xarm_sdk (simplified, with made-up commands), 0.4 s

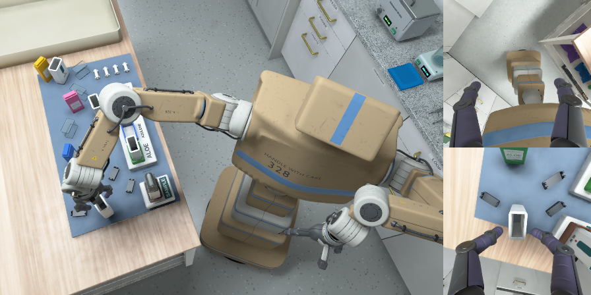R 345 -585 138, -1 0 -100, -83 55 1, 49, tips 0 -33 146, 0 33 146. L 270 85 311, 0 0 -100, 0 -100 0, 126, tips 0 75 146, 0 -74 147. Base. Camera 510 -208 1269, -40 -4 -91, -32 94 10
right.set_servo_cartesian([345.0, -584.9, 138.5, 179.6, -0.3, -123.5])
right.set_gripper_position(332)
right.move_thumb(0.0, -33.2, 145.6)
right.move_index(0.0, 32.7, 146.2)
left.set_servo_cartesian([270.5, 84.8, 310.5, -179.9, 0.1, 0.0])
left.set_gripper_position(850)
left.move_thumb(0.0, 74.6, 146.0)
left.move_index(0.0, -74.0, 146.6)
base.move(0.0, 0.0, 0.0)

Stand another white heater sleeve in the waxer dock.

right.set_servo_cartesian([343.8, -584.9, 123.7, 180.1, -0.2, -123.0])
right.set_gripper_position(320)
right.move_thumb(0.0, -31.3, 145.6)
right.move_index(0.0, 29.9, 146.2)
left.set_servo_cartesian([270.6, 84.8, 310.4, -179.9, 0.1, 0.0])
